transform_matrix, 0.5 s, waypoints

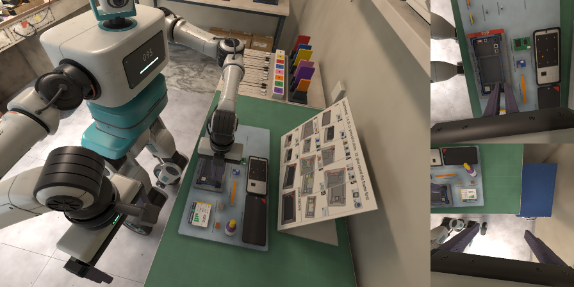R 338 -434 1014, 0 0 -100, 0 -100 0, 128. L 434 -116 856, 0 0 -100, 98 19 0, 12. Base. Camera 530 -504 1505, -18 62 -77, 93 35 6
right matrix: 1.000 0.000 0.000 0.338 0.000 -1.000 0.001 -0.434 0.000 -0.001 -1.000 1.014; gripper: 0.128
left matrix: -0.188 0.982 0.003 0.434 0.982 0.188 -0.002 -0.116 -0.002 0.003 -1.000 0.856; gripper: 0.012
base: 0.000 0.000 0.000

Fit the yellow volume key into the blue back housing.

right matrix: 1.000 0.000 0.000 0.338 0.000 -1.000 0.000 -0.434 0.000 0.000 -1.000 1.014
left matrix: -0.188 0.982 0.003 0.359 0.982 0.188 -0.001 0.040 -0.002 0.003 -1.000 0.860; gripper: 0.017
